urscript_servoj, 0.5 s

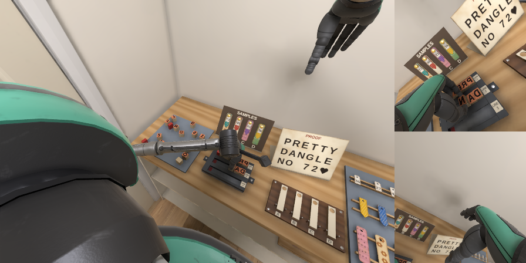R joints 110 11 -85 77 -109 86 -115, 553 52 1225, 0 0 -100, 100 0 0, 96, tips 15 -12 123, 21 106 124, 4 106 125, -13 107 122, -28 104 102. L joints 23 41 -49 117 17 -82 60, 408 134 850, -15 -1 -99, -98 -11 15, 10, tips 15 -29 124, 15 -63 125, 6 -45 63, -10 -43 56, -22 -42 50. Torso joints 334. Base. Head 37 46. Camera 83 49 1389, 52 42 -74, 60 -80 -3
servoj([1.9221, 0.1952, -1.4908, 1.3389, -1.8955, 1.5057, -2.0016]) # right
rq_move(0) # right
set_thumb([0.015, -0.012, 0.123]) # right
set_index([0.021, 0.106, 0.124]) # right
set_middle([0.004, 0.106, 0.125]) # right
set_ring([-0.013, 0.107, 0.122]) # right
set_little([-0.028, 0.104, 0.102]) # right
servoj([0.4025, 0.7123, -0.8560, 2.0420, 0.3015, -1.4383, 1.0559]) # left
rq_move(230) # left
set_thumb([0.015, -0.029, 0.124]) # left
set_index([0.015, -0.063, 0.125]) # left
set_middle([0.006, -0.045, 0.063]) # left
set_ring([-0.010, -0.043, 0.056]) # left
set_little([-0.022, -0.042, 0.050]) # left
set_torso([0.334])
set_base([0.000, 0.000, 0.0000])
set_head([0.6489, 0.8006])

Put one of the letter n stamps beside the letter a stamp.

servoj([0.3349, 0.7487, -0.9241, 2.0939, 0.0704, -1.3397, 1.1741]) # left
rq_move(255) # left
set_thumb([0.016, -0.044, 0.120]) # left
set_index([0.018, -0.049, 0.120]) # left
set_ring([-0.010, -0.042, 0.056]) # left
set_base([0.000, 0.000, 0.0001])
